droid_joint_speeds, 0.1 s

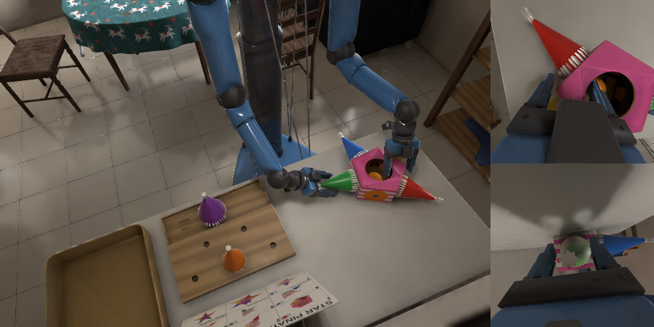R joints -11 3 63 68 -58 -102, 447 33 45, 19 84 -51, -98 22 0, 66. L joints 10 -2 94 9 -71 -25, 506 257 92, 39 -8 -92, -23 -97 -1, 70. Torso joints 779. Base. Camera 900 -361 1094, -53 11 -84, 35 93 -10

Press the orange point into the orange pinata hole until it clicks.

[0.10, -0.24, 0.76, -0.47, -0.28, 0.44, 0.30, 0.00, -0.04, 0.42, -0.02, -0.38, 0.07, 0.26, 0.001, 0.000, 0.000, 0.00]
